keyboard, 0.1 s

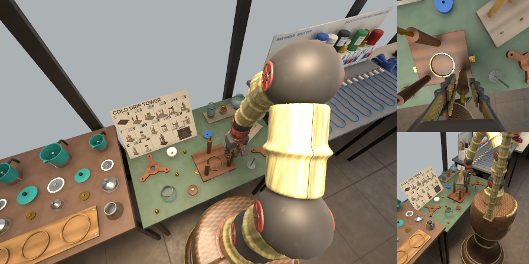R 170 829 434, 0 100 0, 96 0 26, 32. Base. Head -23 55. Camera 962, 0 82 57, 100 0 0

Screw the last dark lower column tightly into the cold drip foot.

> a1 q12
